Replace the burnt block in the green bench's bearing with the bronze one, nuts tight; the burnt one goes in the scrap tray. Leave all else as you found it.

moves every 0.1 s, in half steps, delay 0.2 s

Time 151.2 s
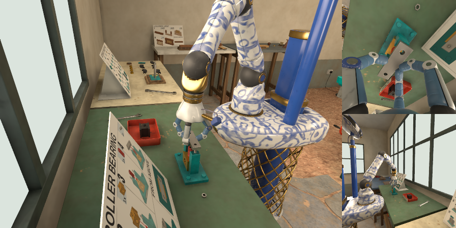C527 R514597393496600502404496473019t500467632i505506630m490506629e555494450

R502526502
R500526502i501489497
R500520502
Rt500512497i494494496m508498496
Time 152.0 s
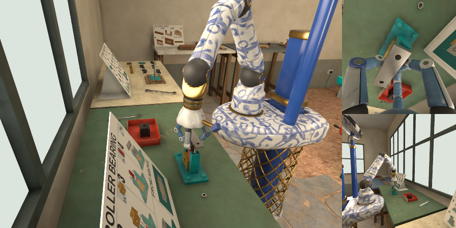C527 R515602393496600502404496473004t500481628i503498628m491501628e554496449

Rt500505499m513496493
Rt500505499i489498492m514496492
R500498500500502500500t500505498m515496491
R498496498t500505498
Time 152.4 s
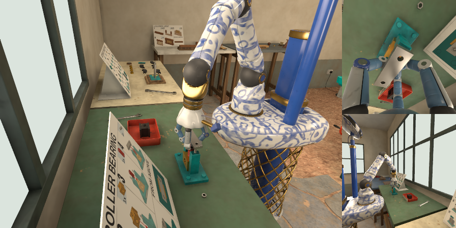C527 R514602393496600502404496473002t500485629i502497630m492500631e554496449

R495498497500504500500t500505498m515495491
R495498497i484495490
R495498497500504500500t500505497
R496498499500504500500t500506497
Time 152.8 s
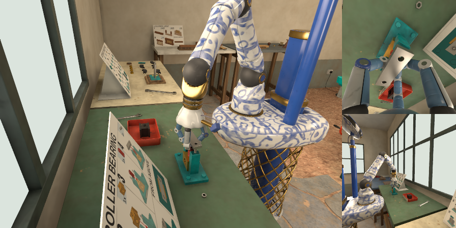C527 R514602392496600502403496475001t500486630i503497631m493501631e554496448

R495500497500504500500t500507496m516495488
hold
hold
hold
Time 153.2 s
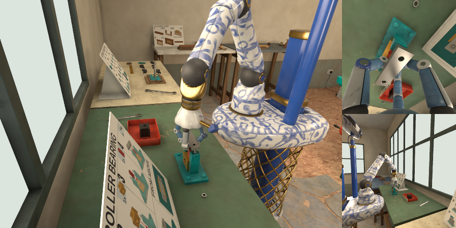C527 R513602391496600502403496478001t500486631i502497632m493500633e553496447

hold
R500496500498500502500
R502496500499500506500
R504496501497500508500
R504498501497500508500
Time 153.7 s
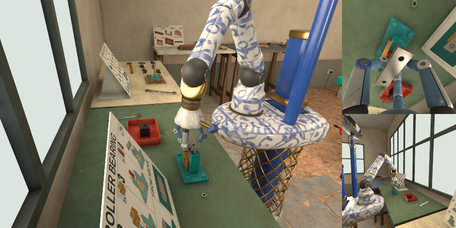C527 R513602391494600501403494478001t500486631i502497632m493500633e554496448

R502496500497498510500
R504496499497498510500
R504498499499500506500
hold
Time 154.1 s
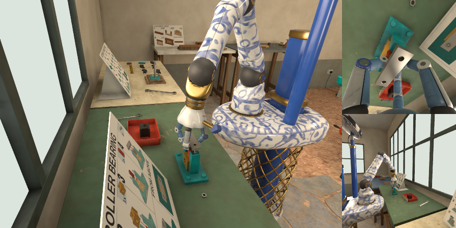C527 R513601391486599499404486477001t500486631i502497632m493500633e558494448

hold
hold
hold
R500500502
R501500504
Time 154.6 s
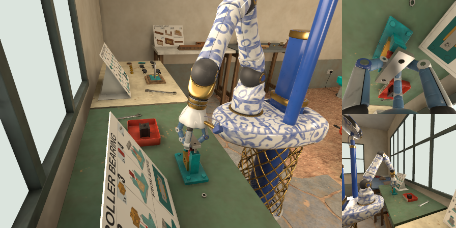C527 R513601391485599499404485477001t500486631i502497632m493500633e558494448

R499500504
R499502504
R499504504
R501502504
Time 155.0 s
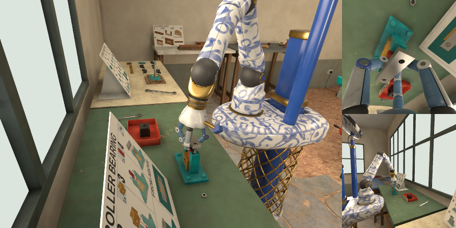C527 R513602392485599499404485477001t500486631i502497632m493500633e558494448

hold
R500500500
R500502500
hold
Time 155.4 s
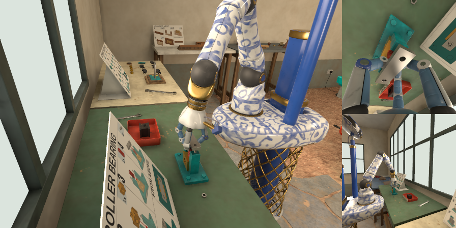C527 R513603392485599499404485477001t500486631i502497632m493500633e558494448

hold
Ri487496490m514495490
R502502500500500498500t500502499i498502496m505500495
Rt500498501i509509500m495506499
R500500500499500496500t500496502i513511501m491508500
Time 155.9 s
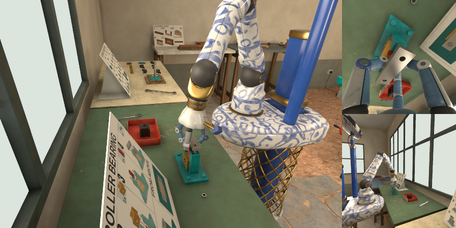C527 R513603392485599499404486477001t500486631i503497632m493500633e558494448

Rt500495502i511509501
R500500500502500498500t500495502m495504501
R502500500502500498500t500496502
R502500500499500496500
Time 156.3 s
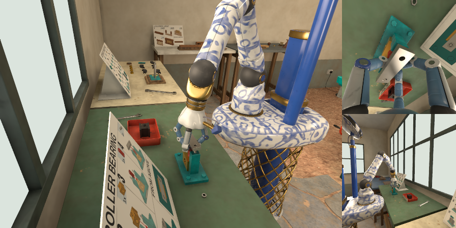C527 R513603392488599499403488477016t500484631i514507632m485508632e557494448

Rt500497502
Rt500497502
hold
Rt500498502
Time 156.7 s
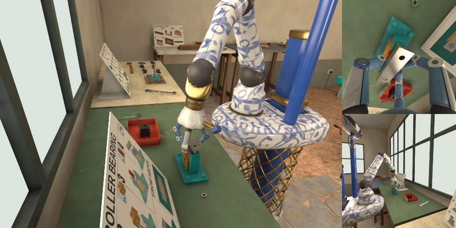C527 R514603392490599499403490477020t500482632i516509632m484509632e556494449

hold
hold
R502502502500500498500t500491501i505503500m495503500
Rt500484502i510506500m490506500
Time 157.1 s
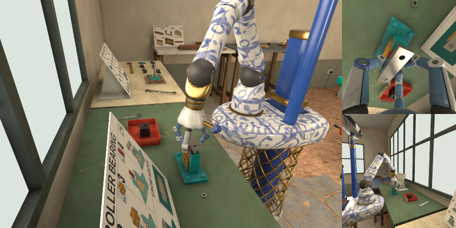C527 R514603392490599499403490477020t500481633i516509632m484509632e556494449

R502502500501500496500t500478503i514508504m486508504
R502502500501500496500t500480504i511507505m489507505
R500500500499500496500t500487503e489504506
R500500502499500496500
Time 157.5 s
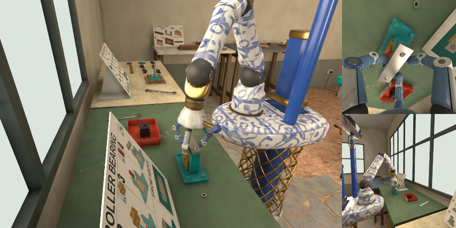C527 R514603392493600500403493477054t500460635i529516636m472516636e555495449

R500500502499500496500t500500501
R502500500501500496500t500504499
R502500500501500496500t500505499
R502500500499500494500t500505499
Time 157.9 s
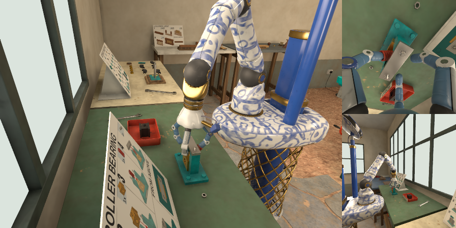C527 R515603392496600500403496477061t500456637i531518637m469518637e553496449

R502500502499500494500t500505500
Rt500505500
R500498500500500498500
Rt500504500
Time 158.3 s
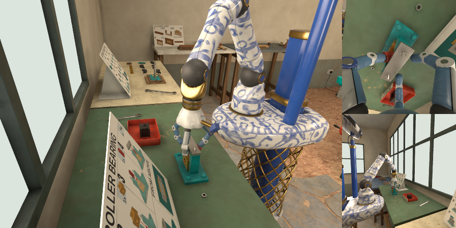C527 R515603392499600500403499477057t500462637i531518637m469518637e552496450

R498500500
hold
Rt500504500
hold
Rt500502500i498499497m502498497
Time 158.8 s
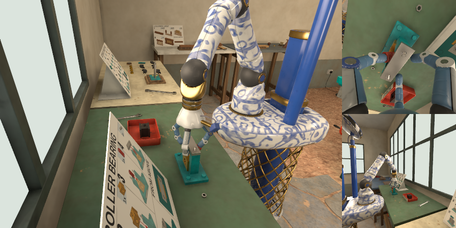C527 R515603392500600500403500477056t500463638i531518637m469518637e552496450

Ri496498495m504497495
R498500500500500502500t500501499i496498496
R498500500501500504500i496498498m504498498
Ri496497500m504498500
R500500500498500502500i496497500m504498500
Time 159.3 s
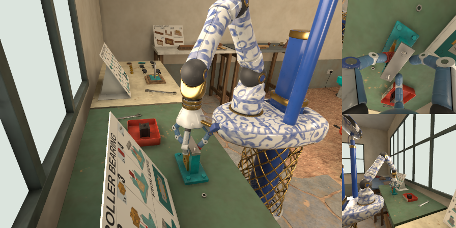C527 R515603392499600500403499477050t500462638i527516633m473515633e552496450

R500498500498500502500i496497500m504497500
R500498500499500504500t500502500i496498500m505497500
Ri496498500
R500500500500500502500i496498500m505498500
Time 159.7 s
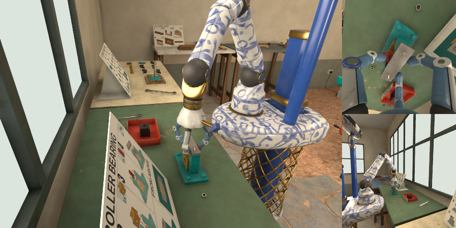C527 R515603392497600499403497477043t500462638i522513633m478513633e553495450

R500500500500500502500i496497500m501500500
Ri496497500
Ri495497500
Ri495497499
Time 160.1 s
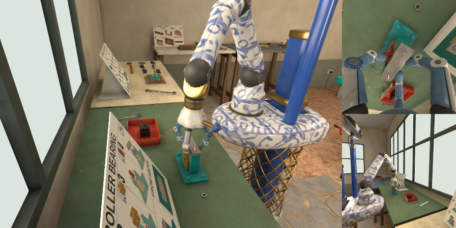C527 R515603392495600499403495477038t500462638i518511633m481511633e554495450

Rt500508495i498498498m503498498
Rt500511493i496496496m506496496
Rt500512493i495495494m508495495
Rt500509496i495494496m506495497
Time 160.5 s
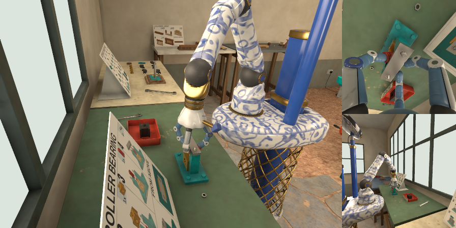C527 R515603392495600499403495477035t500464637i515510633m482511632e554495450

R498498502t500508496i495495497
Rm502496499
Rt500509496i497496498
hold
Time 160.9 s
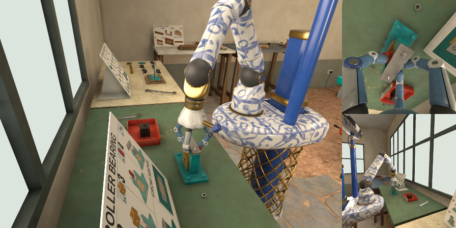C527 R515603392495600499403495477029t500465635i513510631m486510630e554495450

Ri498495498
hold
Rt500509496
hold
hold
Rm501496498
hold
Rm501495498
Ri499495498
hold
Ri499494498
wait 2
Ri496496497m503497498
hold
Ri497496497
hold
Rm502496498
Rt500508497i498496498m502497499
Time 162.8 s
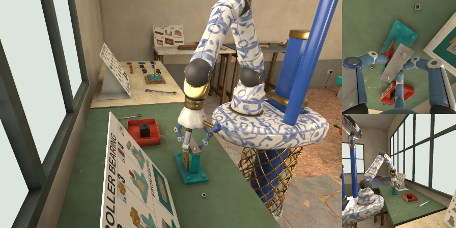C527 R515603392495600499403495478029t500465635i512510631m487510630e554495450

Rt500503499i499498500m501499500
Rt500499500i501500500m499500500
Rt500499502i501501500m499500500
Rt500499502i502501500m498501500
Rt500498503i502501500m497501500
Rt500495505i505502500m495502500
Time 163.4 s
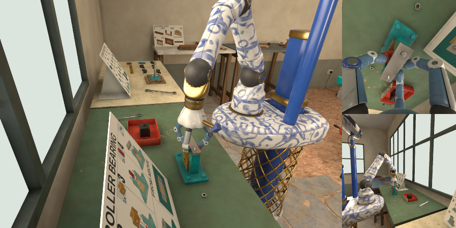C527 R515603393495600499403495477032t500463636i513511631m486511631e554495450

Rt500494508i513506503m486506505
Rt500496506i514506505
Rt500498503m490504504
hold
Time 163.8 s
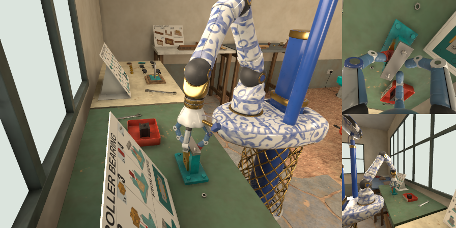C527 R515602393496600499403496477050t500461642i525516634m474516634e554495450

Rt500501499i503501501m498501501
Rt500500499
R500506498500500498500t500498499
R500506498501500494500
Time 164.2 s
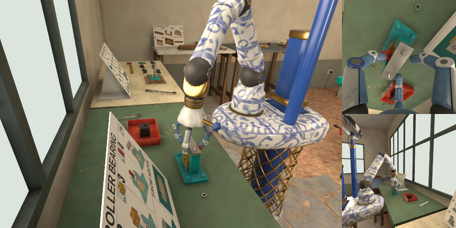C527 R515602393496600499403496477054t500463640i530518636m470517636e554495450

R500506500503500492500
R500506500503500490500t500498501
R500504500503500490500
R500506500503500490500t500499501
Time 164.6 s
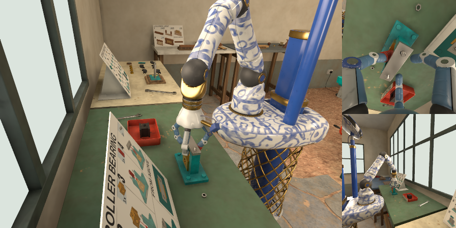C527 R515603392501600500403501477055t500463639i530518636m470518636e551497449

hold
Rt500499501
R500502500500500498500
Rt500500501
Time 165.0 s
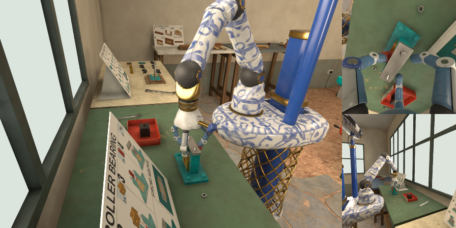C527 R515603392506600502403507477054t500464639i530518636m470518636e549498449

hold
Rt500501501i499499498m501499498
Rt500501497i496497496m504498496
Rt500500498i496497497m504498497
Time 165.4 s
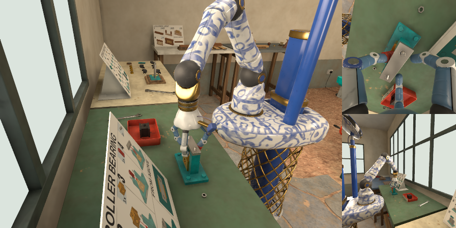C527 R515603392507600502403507477053t500465639i530518636m470517636e549498449

Ri496498498m504498498
Ri497498500m504497500
Ri495497500m504497500
Rm504497500
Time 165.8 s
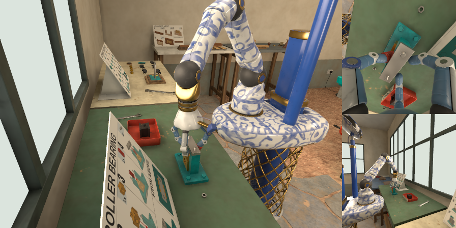C527 R515604392507600502403507477046t500464637i525515633m475515633e549499449

Ri495497500m505497500
Ri495497500m505498500
Ri495497500m505498500
Ri495497500m505497500
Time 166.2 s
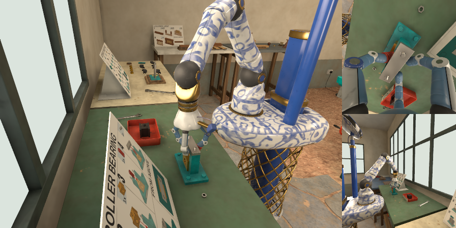C527 R515604392507600502403507477037t500464637i519511633m481511633e548499449

Ri495497500m504497500
Ri495497499m500499499
Ri495497499m499500499
Ri495497499
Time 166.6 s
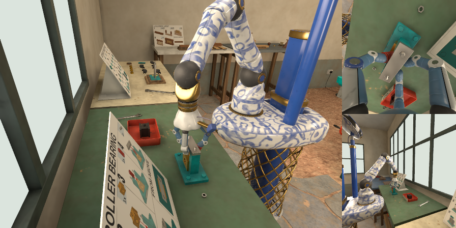C527 R515604392507600501403507477032t500463638i515509634m485509633e548499449

Rt500507495i497497497m504497498
Rt500512493i493495494m509494495
Rt500516491i488491489m514492491
Rt500517491i486490488m514491489
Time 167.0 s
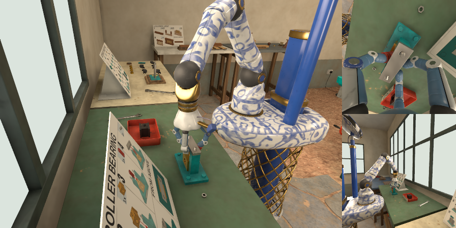C527 R515604392507600502403507477026t500465635i510508631m488508631e548499449

Ri490492492m509493493
Ri492493493m508494494
Rt500512494i488492493m511492494
Rt500512494i488491493
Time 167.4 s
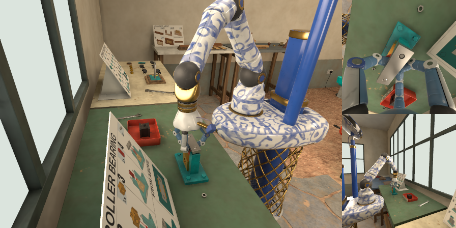C527 R515604392507600501403507477012t500474632i506505628m493505627e548499449

Rm512492493
hold
Ri488492490m512493491
hold
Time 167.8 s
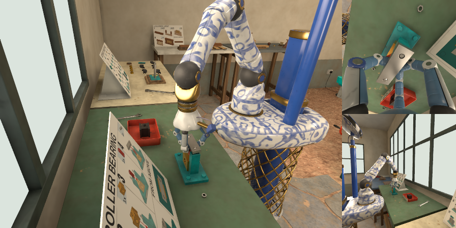C527 R515604392506600501403507477011t500475633i506504630m494505629e549499449

R502496502t500514493i485490489m514491490
hold
hold
Rt500509496i484493489m515493490
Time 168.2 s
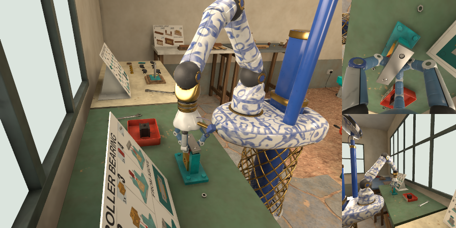C527 R515604392507600501403507477003t500482630i505501630m494501630e548499449

Ri484493488m516493489
Rt500509495i483493487
Rt500510494i483492486m517493487
Ri482492486
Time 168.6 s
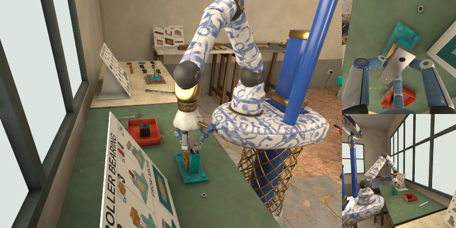C527 R515604392507600501403507477002t500483631i505500632m494501632e548499449

Rt500510494
Rt500508496i487494490m513495490
Rt500505498i498501496m503501496
Rt500501501i507506500m494506500
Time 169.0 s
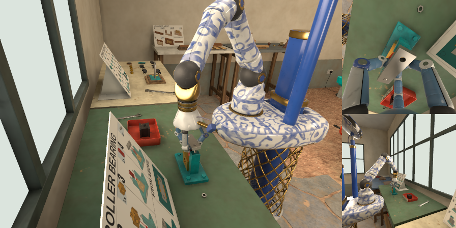C527 R515604392507600501403507477002t500483631i504501632m494501632e548499449

Ri509507501m492506501
Rt500499502i507505501
Rm495503501
Rm498501500
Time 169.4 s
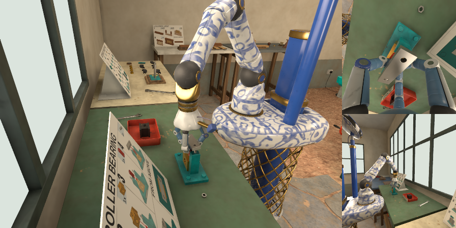C527 R515604392507600502403507477013t500484632i512507633m488507633e548499449

hold
R498500502
hold
hold
Rt500501500
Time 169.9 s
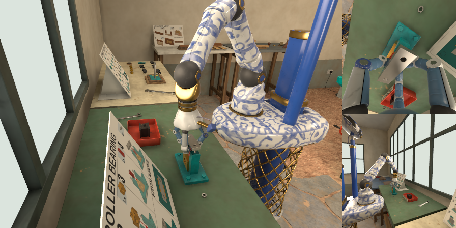C527 R515604392507600502403507477016t500484633i513508633m486508633e548499449

R500500502
hold
hold
R500498502499500504500
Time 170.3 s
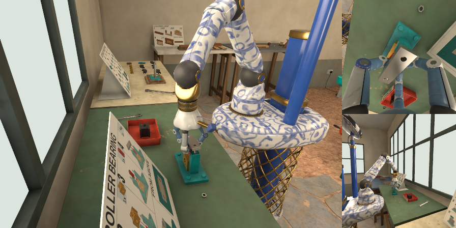C527 R515604393507600502403507477016t500484633i513508633m486508633e549499449

R500498502497500510500
R502498502498500512500
R502498500497500510500
R502498500497500510500
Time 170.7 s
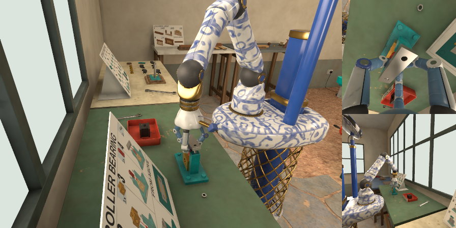C527 R515603393501600500403501477016t500484633i513508633m486508633e551497449

R502498502497500510500t500499500m501500500
R502498502497500510500
R502498502497500510500
R502498502499500508500
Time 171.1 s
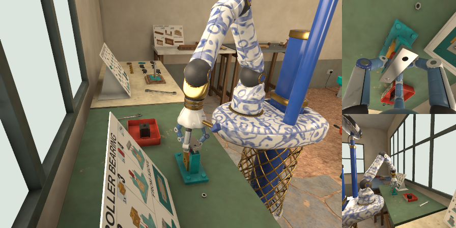C527 R515603393493600498403493478016t500485632i513508633m486509633e555494450

hold
Rt500499501m500498499
hold
Rm501497499
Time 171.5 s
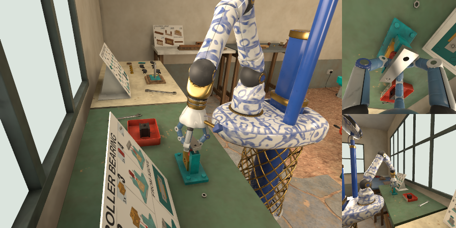C527 R515603393490599498403490478016t500484632i514508633m486509633e557494450

hold
Rt500496501i503501500m498499499
Rt500489501i509504500m492502499
Rt500482502i513507499m487505498
Rt500483501m487505498
Ri505503500m491504499
Ri498499499m501500500
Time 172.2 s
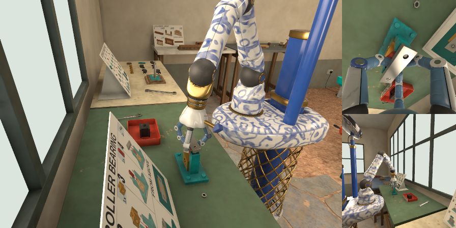C527 R515603393490599498403490478038t500471634i523513632m477512632e557494450

Rt500507498i490494496m511495497
Rt500515496i485491492m517492493
Rt500516495i485491492m516492492
Ri492493495m508493496
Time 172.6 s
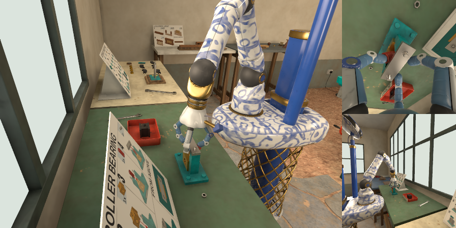C527 R515603393490599498403490478039t500465633i521512630m479512630e557494450

Rt500504499i512504505m488503506
R500498500500500498500i516505507m484505508
Ri517505506m483505506
R500500500501500496500t500502499i508502502m492503502
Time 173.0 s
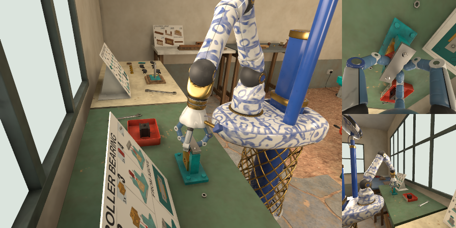C527 R515603393490599498403490478033t500471633i518513630m482512631e556494450

R498500500501500494500i499500499m501500499
R498500500501500494500i496499499m504499499
R498498500501500494500i496499499m504499499
R498498498501500492500t500503498
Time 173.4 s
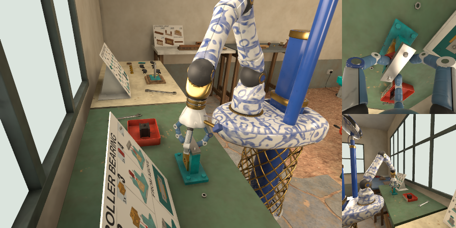C527 R515603393493600498403493477046t500470633i528515633m472515634e555494450

R498498498501500494500
R498498500501500494500t500504498
R498498500501500496500
hold
